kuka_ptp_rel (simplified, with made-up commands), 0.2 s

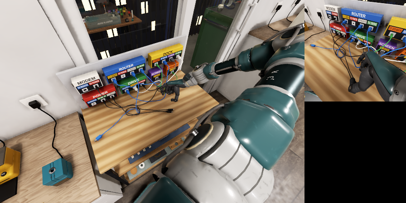R joints 22 105 -69 99 -2 29 119, 359 -441 128, -3 52 -85, 100 -3 -5, 33, tips 15 14 109, 15 80 111, 6 43 74, -10 41 66, -22 39 60. Torso joints 756. Base. Head -46 52. Camera 104 -61 671, 43 -44 -79, -72 -70 0

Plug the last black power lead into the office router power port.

PTP_REL {A1 -2.01, A2 -3.07, A3 2.69, A4 -4.78, A5 -6.18, A6 6.02, A7 -1.37}
GRIP(33.5)
